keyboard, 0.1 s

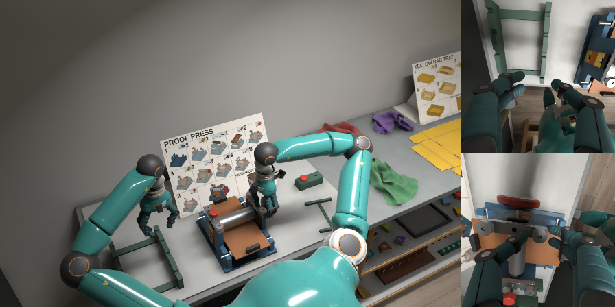R 103 1014 971, 0 100 1, 61 1 -79, 34, tips 0 -26 145, 12 25 146, -12 25 147. L -215 956 837, 0 100 -1, 90 1 44, 42, tips 0 30 145, 12 -29 147, -12 -29 147. Base. Camera 1177, 0 63 78, 100 0 0

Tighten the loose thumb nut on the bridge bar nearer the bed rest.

R> s1 q12
